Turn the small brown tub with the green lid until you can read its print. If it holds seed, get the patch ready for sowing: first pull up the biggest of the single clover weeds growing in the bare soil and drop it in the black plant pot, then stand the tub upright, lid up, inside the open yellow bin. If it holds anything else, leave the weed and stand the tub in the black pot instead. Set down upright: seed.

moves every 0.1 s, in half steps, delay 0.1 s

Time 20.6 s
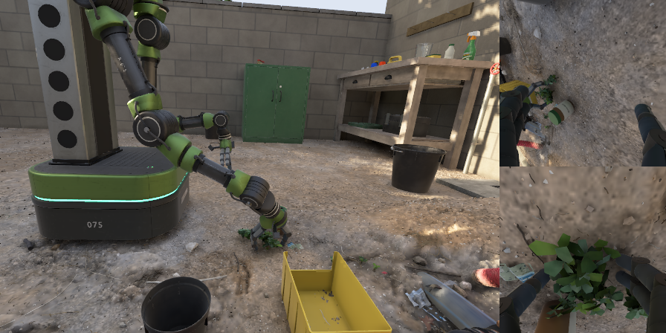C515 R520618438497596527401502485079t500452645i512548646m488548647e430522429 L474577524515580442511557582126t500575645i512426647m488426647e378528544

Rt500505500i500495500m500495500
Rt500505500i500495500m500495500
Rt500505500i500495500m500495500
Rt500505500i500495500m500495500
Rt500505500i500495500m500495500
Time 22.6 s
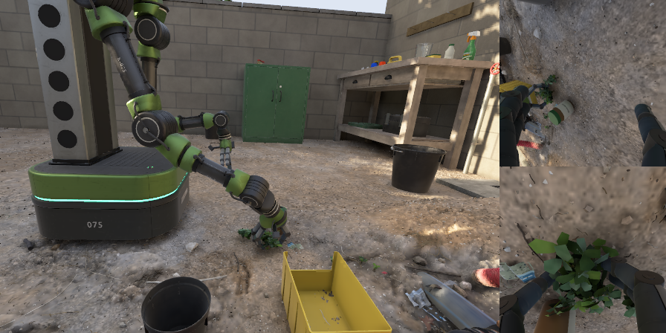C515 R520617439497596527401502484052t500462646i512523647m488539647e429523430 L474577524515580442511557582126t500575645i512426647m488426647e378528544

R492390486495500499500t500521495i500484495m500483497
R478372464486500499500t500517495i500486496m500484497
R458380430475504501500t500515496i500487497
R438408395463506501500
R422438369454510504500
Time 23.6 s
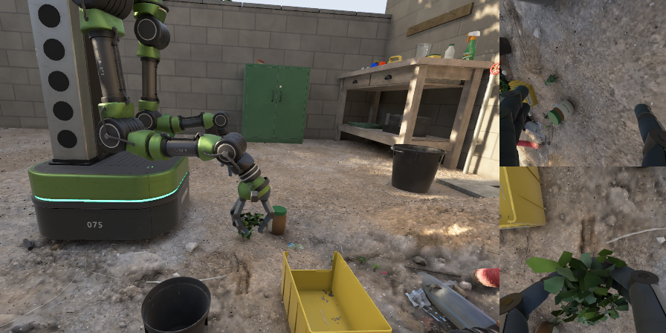C515 R501586403498599485400497492034t500472643i512516645m488531645e402528432 L474577524515580442511557582126t500575645i512426647m488426647e378528544

R412474348442510509500
R412474348442512509500
R411474346443512510500
R411476346443510510500
R412478348444510512500
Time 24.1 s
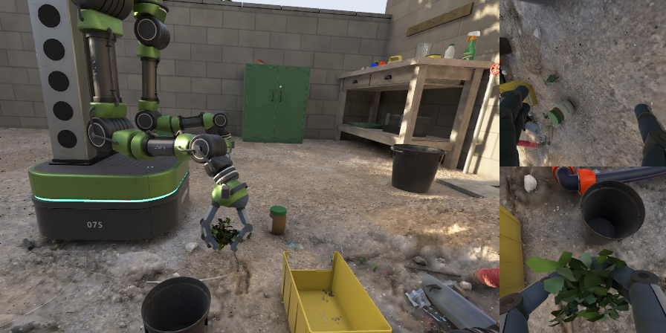C515 R484580373491587451400491502034t500472643i512516645m488531645e393529435 L474577524515580442511557582126t500575645i512426647m488426647e378528544

R415480353445510514500
R423494367452508513500
R436520389459506510500
R456544422472504507500
R475560454482502506500
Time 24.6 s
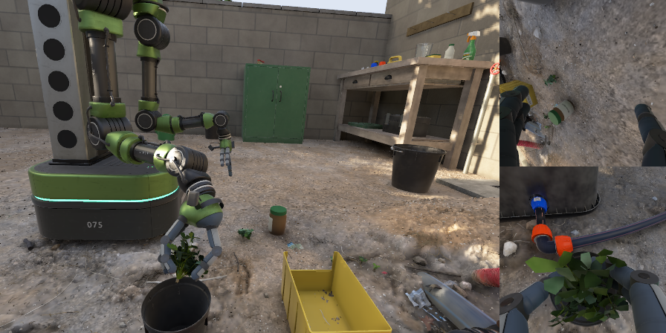C515 R469577346482566427402487512034t500472643i512516645m488531645e391528437 L474577524515580442511557582126t500575645i512426647m488426647e378528544

R488556479
R496538493t500512497i500489497m500489498
R499520498t500509499i500492498m500491499
hold
hold
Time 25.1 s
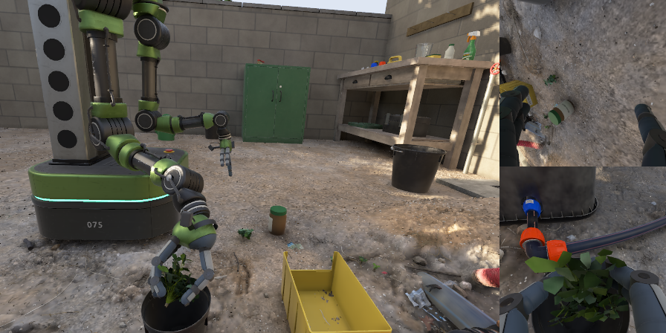C515 R466585342481561423402486514035t500471644i512516645m488531645e393529436 L474577524515580442511557582126t500575645i512426647m488426647e378528544

Rt500511498m500492499
Rt500508499i500494499m500494500
Rt500503500i500498500m500498500
Rt500499500i500501500m500501500
Rt500498500i500502500m500502500
Rt500497500i500503500m500503500
Rt500497500i500504500m500503500
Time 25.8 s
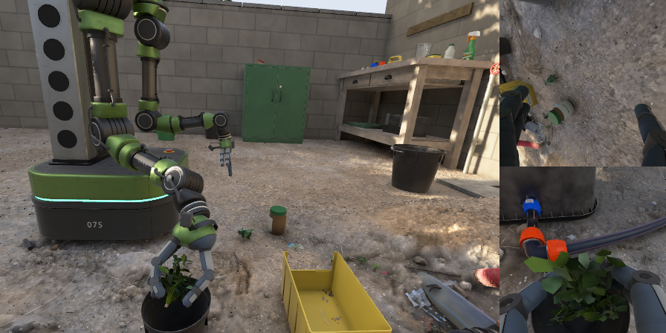C515 R467585342481561423402486514040t500468645i512518645m488533646e393529436 L474577524515580442511557582126t500575645i512426647m488426647e378528544

Rt500487500i500523500m500512500
Rt500482501i500528501m500517501
Rt500487501m500513501
Rt500494500i500513500m500505500
hold
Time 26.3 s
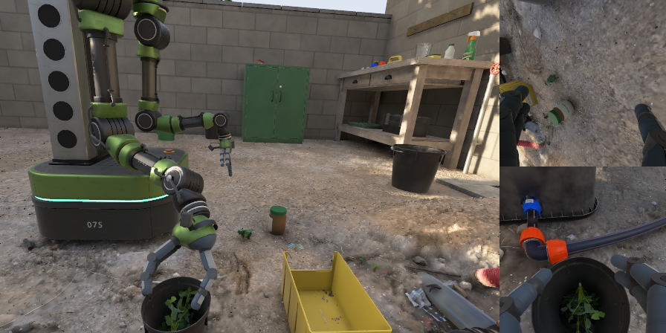C515 R467585342481561423402486514078t500452646i512544647m488548647e393529436 L474577524515580442511557582126t500575645i512426647m488426647e378528544

hold
hold
hold
R505494516503490498500t500492500i500508500m500508500
R509486534505476497500t500491500i500510500m500509500
R517488555507456496500t500492500i500508500
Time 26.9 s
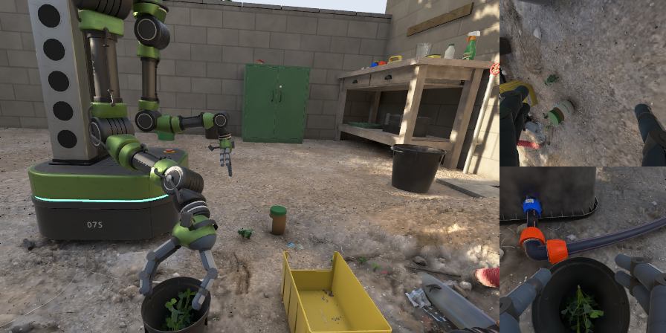C515 R467585342481561423402486513082t500450645i512549646m488549646e392529436 L474577524515580442511557582126t500575645i512426647m488426647e378528544

R522494564504442495500m500504500
R528502570504432495500
R531504572504426495500
R536504576506422499500
R544502581507416500500
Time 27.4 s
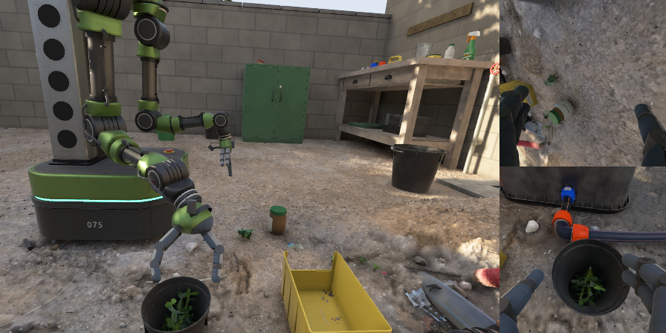C515 R471584354511565425404488476097t500442645i512556646m488557646e383527444 L474577524515580442511557582126t500575645i512426647m488426647e378528544

R547502586508412505500
R550502591508410509500
R550504591507410516500
R550504591506410522500
R550504591504410526500
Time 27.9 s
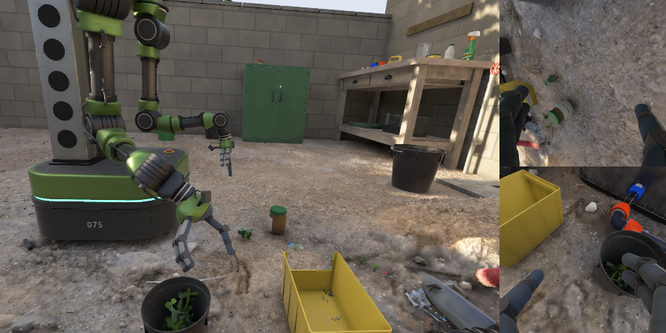C515 R480584371546569444432487428097t500442645i512556646m488557647e381526447 L474577524515580442511557582126t500575645i512426647m488426647e378528544

R549506590500412528500
R549506590497412530500
R549506590495414531500
R549506590492414533500
R549506590487416533500
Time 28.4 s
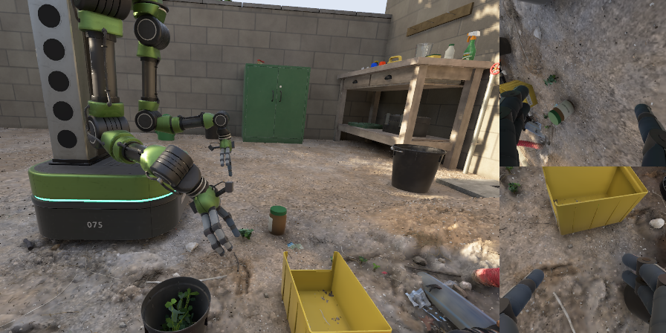C515 R490585390557578475487478403097t500442645i512556646m488557647e388528439 L474577524515580442511557582126t500575645i512426647m488426647e378528544

R551506589484416533500
R551506589482416532500
R551506589478418529500
R551506589474418527500
R550506591472418524500
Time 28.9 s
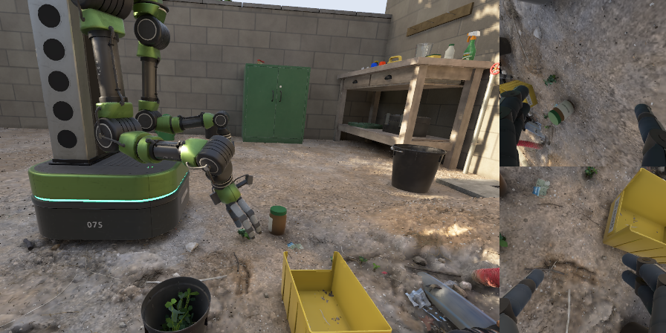C515 R499586408547588495546471416097t500442645i512556646m488557647e402528431 L474577524515580442511557582126t500575645i512426647m488426647e378528544

R550506591469418523500
R550506591467418519500
R549504590465418516500
R549504590464418514500
R547506591465418512500
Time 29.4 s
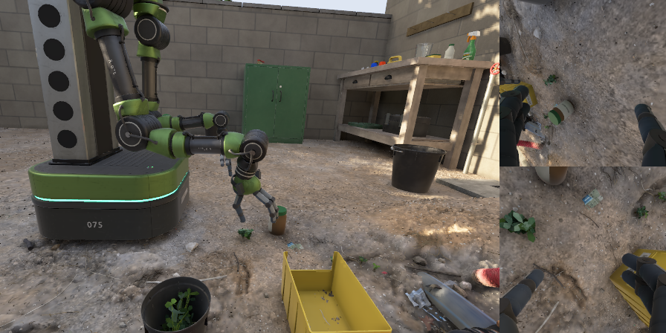C515 R508587426535593498586467461097t500442645i512556646m488557647e418526431 L474577524515580442511557582126t500575645i512426647m488426647e378528544

R548506592464418510500
R546506593463418508500
R548506592464418505500
R545506592464418503500
R545508592466418502500
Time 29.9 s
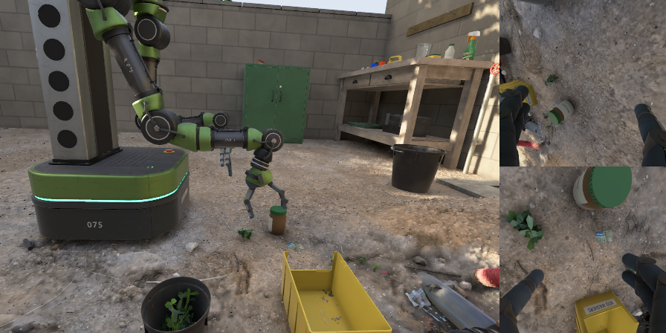C515 R517588444532595493593470521097t500442645i512556646m488557647e431522439 L474577524515580442511557582126t500575645i512426647m488426647e378528544

R546506589468418501500
R544506586472422503500
R539506577476430503500
R534506568480438502500
R529504557486446499500
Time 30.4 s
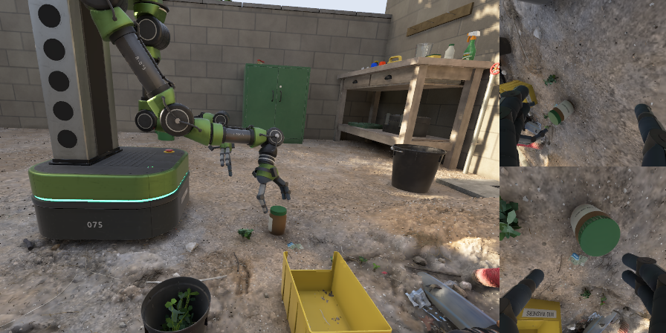C515 R526589462535593491567481571097t500442645i512556646m488557647e439517450 L474577524515580442511557582126t500575645i512426647m488426647e378528544

R524504544489458497500
R514504527
hold
hold
hold
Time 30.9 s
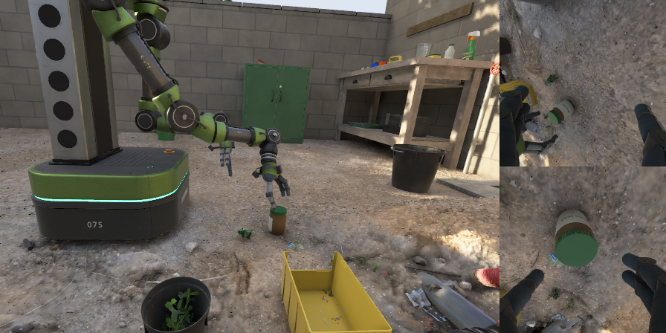C515 R530589470538592494546487588097t500442645i512556646m488557647e441514454 L474577524515580442511557582126t500575645i512426647m488426647e378528544

hold
R497526499t500501500i500499500m500499500
R493550497502498499500t500506501i500495501m500495501
R493574497t500503500i500496500m500496500
R496582498t500504500
R499576498501500502500t500510500i500492500m500492500
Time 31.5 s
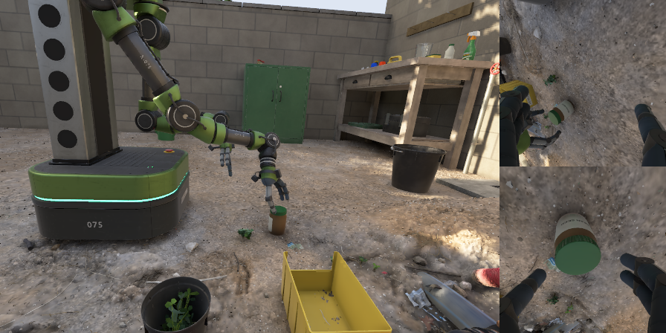C515 R529595470539592494545487588091t500446646i512553647m488554647e442514455 L474577524515580442511557582126t500575645i512426647m488426647e378528544

R499564498t500504500i500495500m500495500
R499542498t500504500i500495500m500495500
R500524500500500500500t500504500i500495500m500495500
R500510500i500495500
Rt500504500i500495500m500495500
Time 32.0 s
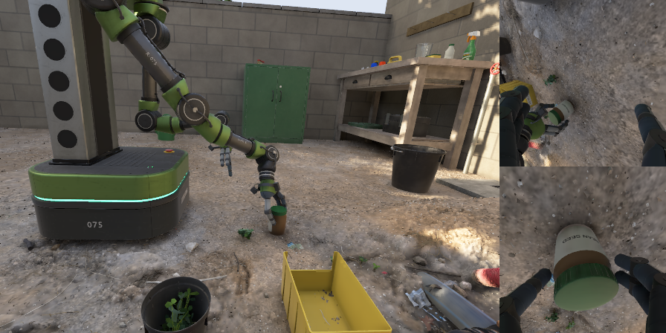C515 R529606470538592494545487588077t500452646i512546647m488547647e449508458 L474577524515580442511557582126t500575645i512426647m488426647e378528544

Rt500504500i500495500m500495500
Rt500504500i500495500m500495500
Rt500505500i500495500m500495500
Rt500505500i500495500m500495500
Rt500499500i500499500m500495500
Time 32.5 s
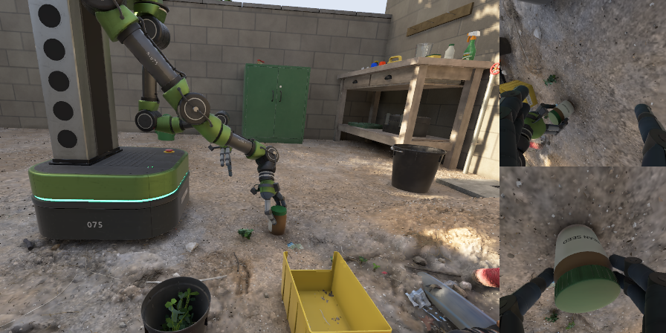C515 R529607470538592494545487588063t500459646i512539647m488539647e449508458 L474577524515580442511557582126t500575645i512426647m488426647e378528544

Rt500507499i500495499m500495499
Rt500515497i500489498m500490498
Rt500522495i500484497m500486497
R500484500i500485498m500485498
R501456502t500521496i500483498m500483498
R500416500i500482497
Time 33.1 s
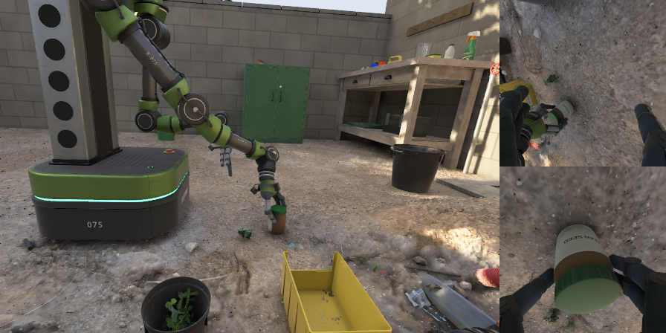C515 R529606470538592494545487588060t500461645i512538646m488538646e449509458 L474577524515580442511557582126t500575645i512426647m488426647e378528544

R501378502
R500352496
R500336488500498500500
R503348459500494500500
R508378416500484500500
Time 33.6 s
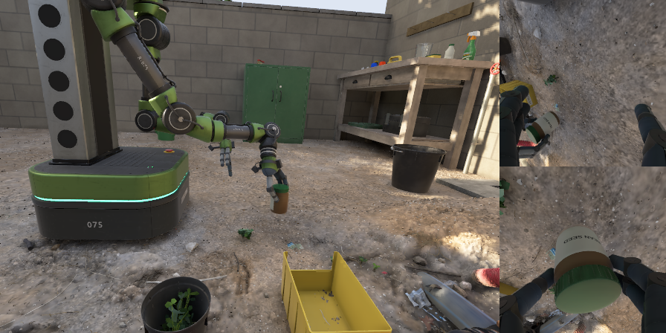C515 R529581469538592495545487589060t500461645i512538646m488538647e439516453 L474577524515580442511557582126t500575645i512426647m488426647e378528544

R514422371500476500500
R517460341500470500500
R518484326498466501500
R517496322498466501500
R518500319498466501500
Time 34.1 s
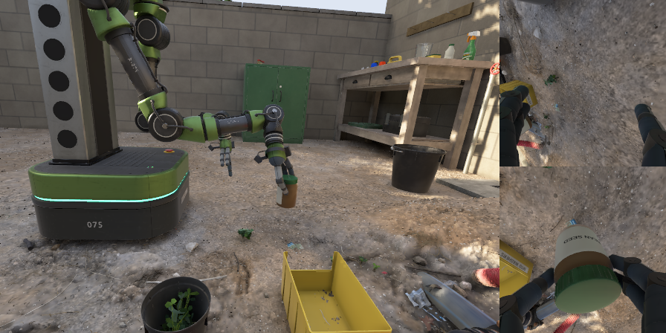C515 R532567443538592502529486595060t500461645i512538646m488538647e433521442 L474577524515580442511557582126t500575645i512426647m488426647e378528544

R518502319499466498500
R518502319499466498500
R516502320499464498500
R517502322499466498500
R518500326499466498500
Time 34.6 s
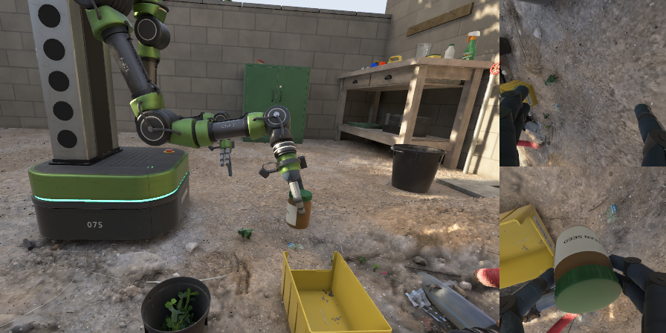C515 R536567409537592511505486599060t500461645i512538646m488538647e432522431 L474577524515580442511557582126t500575645i512426647m488426647e378528544

R516500339499470498500
R514500356497472499500
R512500379497478499500
R511500401498482501500
R506502429500486500500
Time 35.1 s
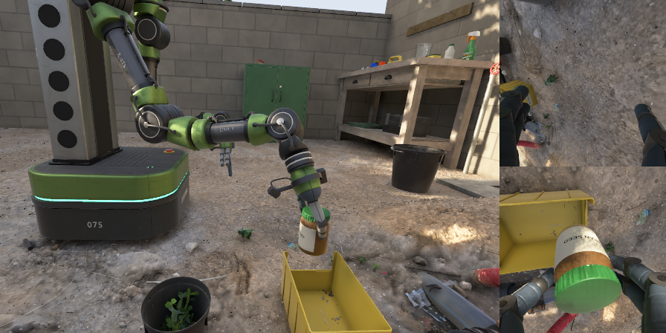C515 R540567380534592518485487598060t500461645i512538646m488538647e437518418 L474577524515580442511557582126t500575645i512426647m488426647e378528544

R505502457
hold
hold
hold
R500502500
R500506500
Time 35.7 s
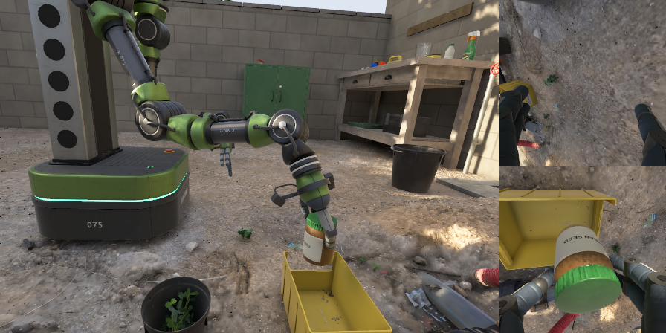C515 R541567373533592519481487597060t500461645i512538646m488538647e440515414 L474577524515580442511557582126t500575645i512426647m488426647e378528544

R501530502
R503560505
R503600505
R502626503
R498638501
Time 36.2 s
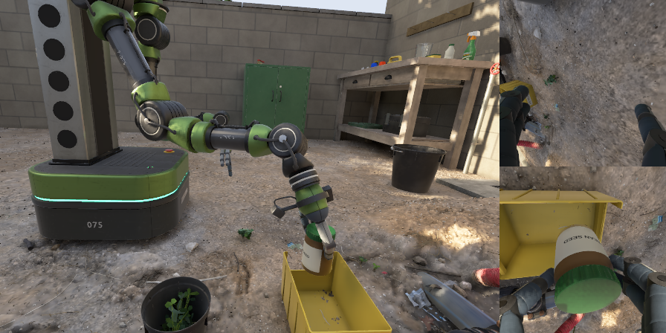C515 R541576373533592519481487597060t500461645i512538646m488538647e440515414 L474577524515580442511557582126t500575645i512426647m488426647e378528544

R498634501
R498618501
R498600501
R500578500
R500558500
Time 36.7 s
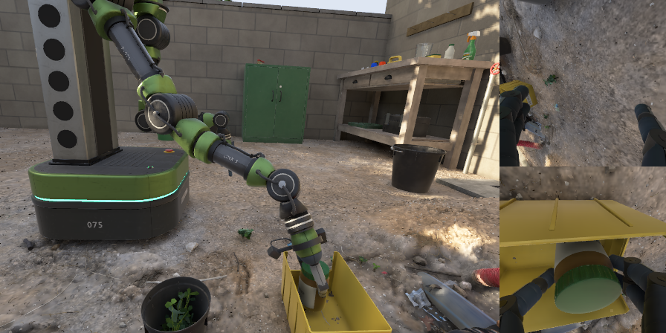C515 R541600373533592519481486597060t500461645i512538646m488538647e447510411 L474577524515580442511557582126t500575645i512426647m488426647e378528544

R500536500
hold
hold
hold
hold
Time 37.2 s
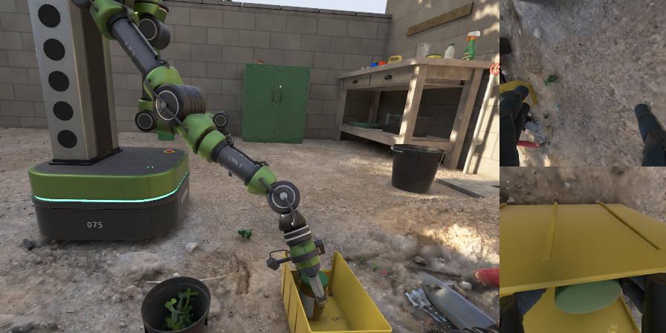C515 R541606373534592519481487597060t500461645i512538646m488538647e453505408 L474577524515580442511557582126t500575645i512426647m488426647e378528544

hold
hold
hold
R499504498
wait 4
Rt500510499i500491499m500491499
Rt500501500i500500501m500499500
Rt500499500i500501500m500501500
Rt500498500i500503500m500503500
Rt500497500i500503500m500504500
Rt500495500i500505500m500506500
Rt500495500i500504500m500504500
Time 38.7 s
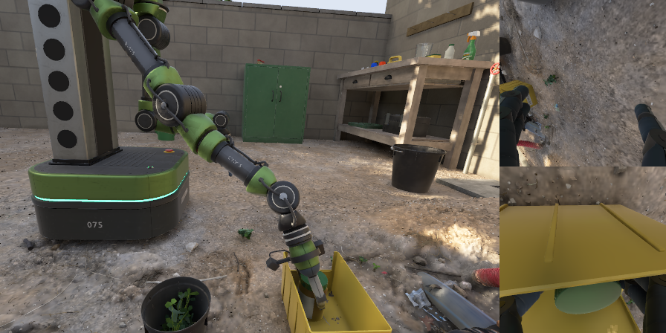C515 R541606373533592519481487597067t500458645i512542647m488542647e453505408 L474577524515580442511557582126t500575645i512426647m488426647e378528544

hold
Rt500499501
R500504500
R500494500t500496500i500505500m500505500
R500478500
R502452499
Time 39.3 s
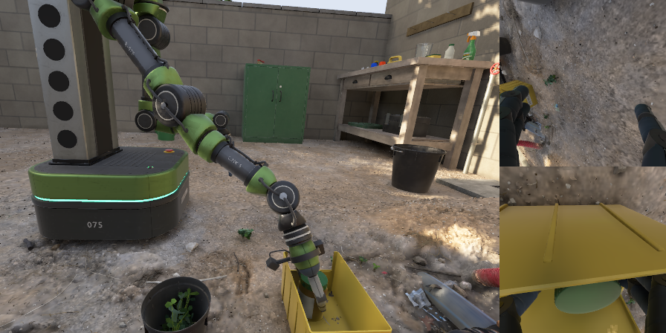C515 R541606373533592519481487597078t500452646i512547647m488547647e453505408 L474577524515580442511557582126t500575645i512426647m488426647e378528544

R502424499
R500398500500500500500
R497376502
R490366506t500492500i500508500m500508500
R480368510t500483500i500516500m500516500
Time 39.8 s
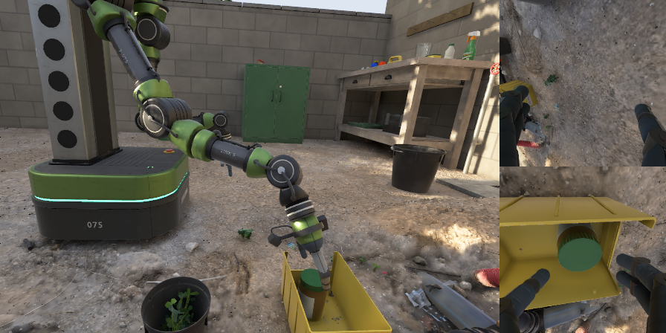C515 R541588373534592519481487597083t500450645i512550647m488550647e443513413 L474577524515580442511557582126t500575645i512426647m488426647e378528544

R470382516t500477500i500519501m500519501
R462400518i500517500m500517500
R462420518i500510499m500510499
R464438514t500497500
R474458511
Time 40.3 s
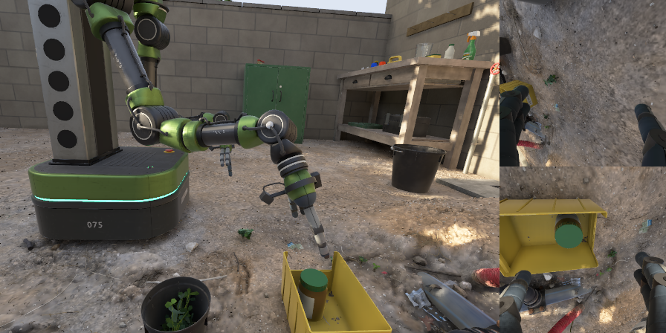C515 R534566376534592519481487597126t500425645i512573647m488573647e434519417 L474577524515580442511557582126t500575645i512426647m488426647e378528544

Rm500501500
hold
R500498500
hold
hold
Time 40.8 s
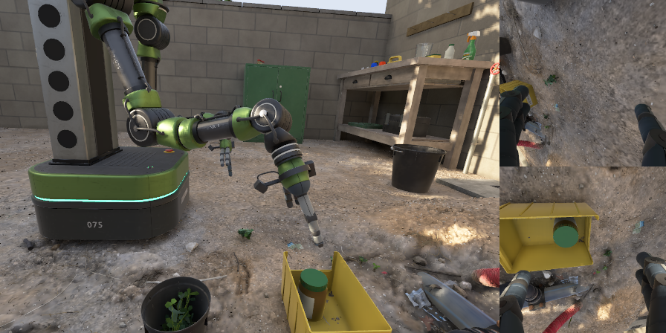C515 R531562377534592519481487597126t500425645i512574646m488574647e432520418 L474577524515580442511557582126t500575645i512426647m488426647e378528544

hold
hold
hold
hold
hold
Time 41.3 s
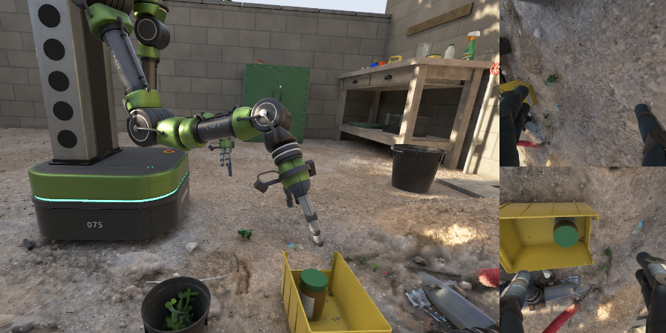C515 R532562377533592519481487597126t500425645i512574646m488574647e432520418 L474577524515580442511557582126t500575645i512426647m488426647e378528544

hold
hold
hold
hold
hold
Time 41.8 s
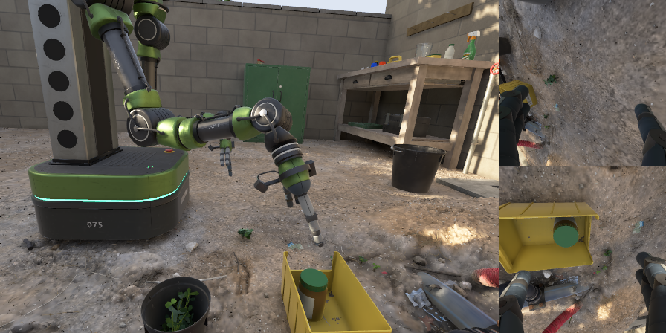C515 R532562377533592519481487597126t500425645i512574646m488574647e432520418 L474577524515580442511557582126t500575645i512426647m488426647e378528544

done
